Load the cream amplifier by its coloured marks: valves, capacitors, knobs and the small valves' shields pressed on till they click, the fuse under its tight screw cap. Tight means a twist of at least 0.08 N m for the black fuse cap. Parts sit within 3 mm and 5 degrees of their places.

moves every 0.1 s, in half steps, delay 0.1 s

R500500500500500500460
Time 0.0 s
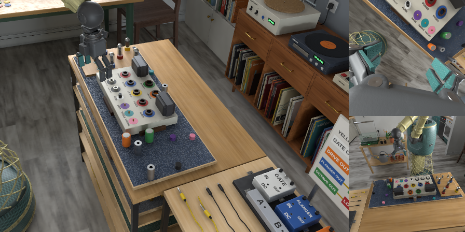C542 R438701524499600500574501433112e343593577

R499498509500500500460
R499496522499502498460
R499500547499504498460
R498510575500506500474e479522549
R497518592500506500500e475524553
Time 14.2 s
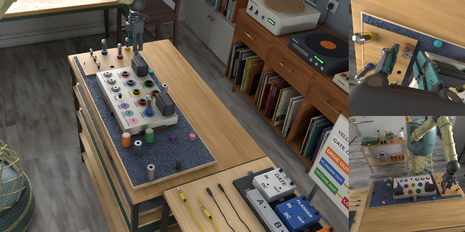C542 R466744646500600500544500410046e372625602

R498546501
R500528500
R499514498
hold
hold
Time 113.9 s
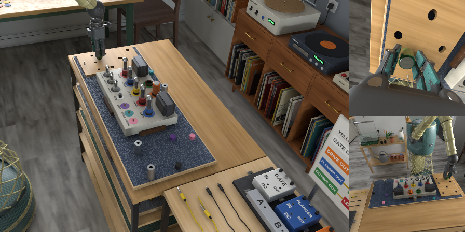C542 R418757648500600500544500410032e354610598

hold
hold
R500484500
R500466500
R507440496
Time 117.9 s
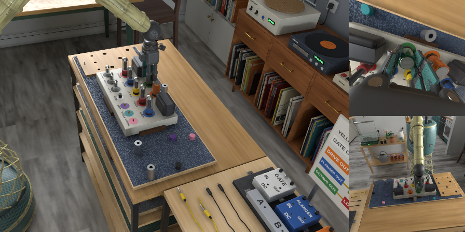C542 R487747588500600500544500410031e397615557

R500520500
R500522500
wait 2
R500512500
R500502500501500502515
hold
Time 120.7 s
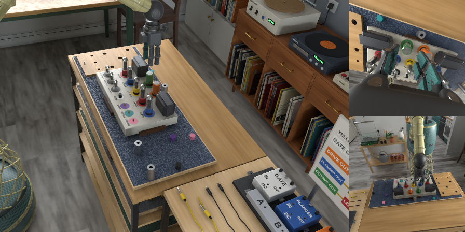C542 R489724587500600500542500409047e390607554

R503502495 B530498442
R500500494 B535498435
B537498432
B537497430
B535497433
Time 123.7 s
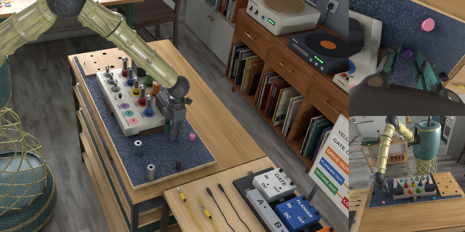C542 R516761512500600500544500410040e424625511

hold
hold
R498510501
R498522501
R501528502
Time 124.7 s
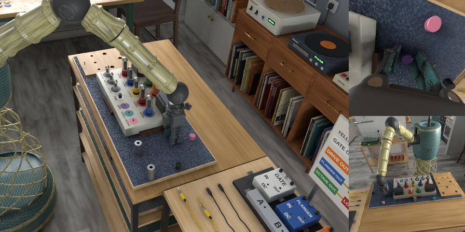C542 R516767512500600500544500410040e427628511

hold
hold
hold
hold
hold
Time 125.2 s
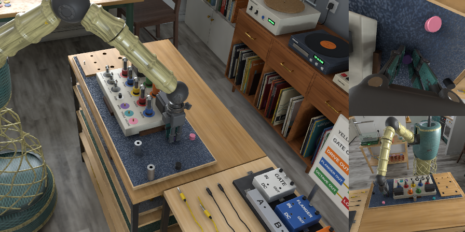C542 R516767512500600500544500410020e427628511

R498484501
R494466500
R471444501
R444432504
R420440506
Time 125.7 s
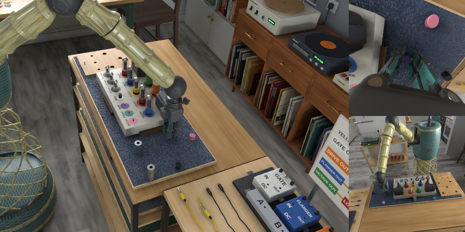C542 R512759512501600500544500410020e423623510

R404458509
R397472513
R398476522
R404478541
R411478557
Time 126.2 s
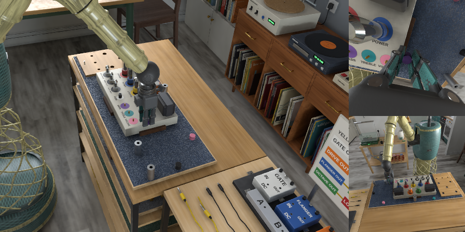C542 R486749517501600500544500410020e405604511

R424478574
R434480585
R443486589
R449492589
R462508570
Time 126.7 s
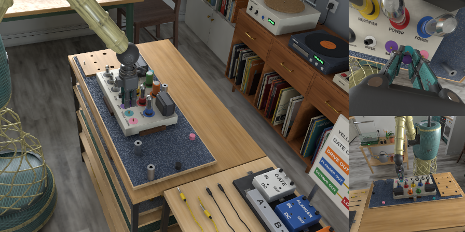C542 R467744538501600500544499410020e391594525

R477522544
R489528518
R499524504
R501514502
hold
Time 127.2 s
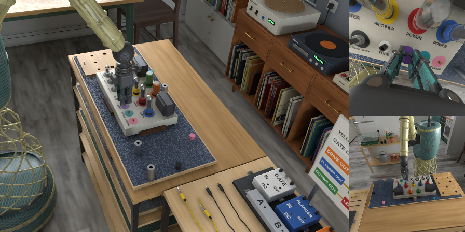C542 R463749546500600500544500410020e391595532

hold
hold
R500504500
R503508501
R503512501
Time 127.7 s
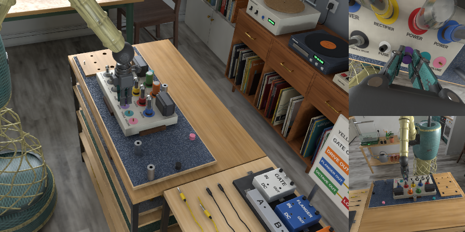C542 R463750546500600500544500410020e392595532

R501516502
R498522501
R498526501
R501524502
R499526503
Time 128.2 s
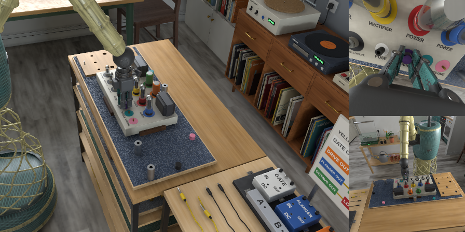C542 R463754546501600500544500410020e395598533

hold
hold
R498514501
R498504501501500502516
R498500501
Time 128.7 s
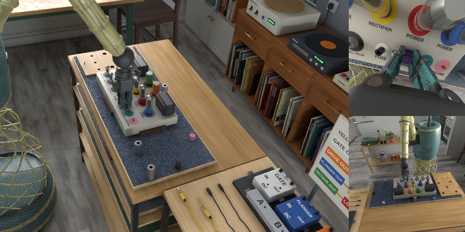C542 R463754546501600500544500410020e395598533

hold
hold
hold
hold
R501484502
R501464502
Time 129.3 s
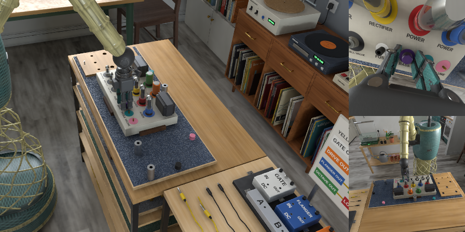C542 R463755546500600500544500410036e395598532

R501434504
R508410510499500503504
R518400521
R527406537499500503500
R544426555497500503500e487498536
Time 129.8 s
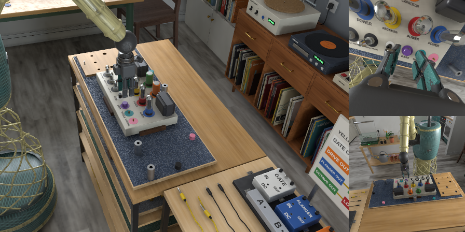C542 R465735548499600500544500410040e384591531

R557448570497500505500e512514549
R565476580
R565496586499500504500
R560504592
R551506597499500503500
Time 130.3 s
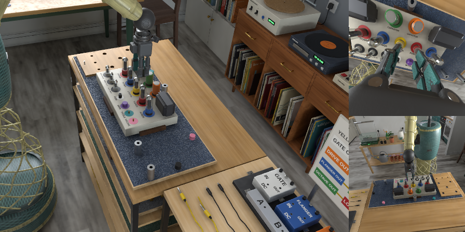C542 R480723567495600498544500410040e388595544

R540506601499500503500
R529506606499500503500
R516506606499500503500
R504508608499500503500
R498514608501500502500
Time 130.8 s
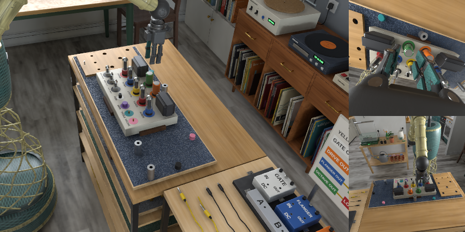C542 R490725595492600496544500410040e397607561

R493526606501500502500
R492548591499500503500
R492568578499500503500
R494588557501500502500
R497598537501500502500
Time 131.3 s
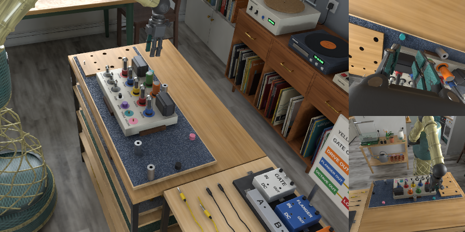C542 R489735622489599494544499410040e401619578

R498594520501500502500
R499582509
R499556503
R499534498
R499514498
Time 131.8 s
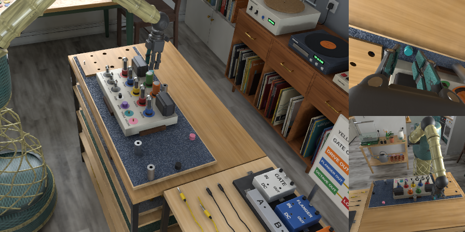C542 R488758628488599494544500410040e408632584

hold
hold
R501508496
R501520491e506510504
R502526493e506514506
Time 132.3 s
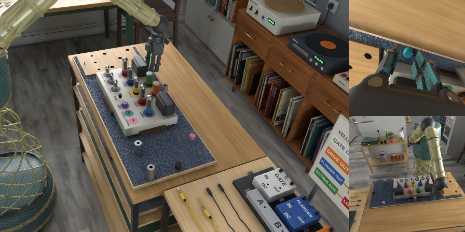C542 R488761627488599494544500410040e409633584

R501524497e508514506
R500514500
R498504501500500500500
hold
R500498500500500500469
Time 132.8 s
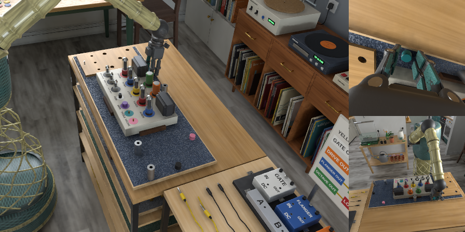C542 R488766626488599494544500410040e411636585

hold
hold
hold
hold
hold
R500484500
